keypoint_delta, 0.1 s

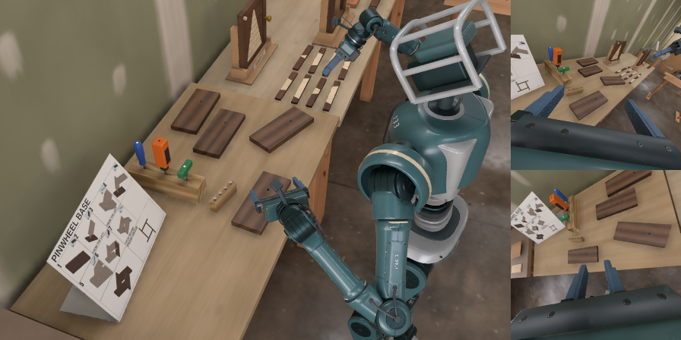R 218 1050 1505, -61 78 -14, 24 35 90, 30. L 32 1069 994, -26 34 90, 95 -8 30, 110. Base. Camera 2240, -1 71 71, 100 2 0

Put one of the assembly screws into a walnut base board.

R469531483524515487522514488 L500500500
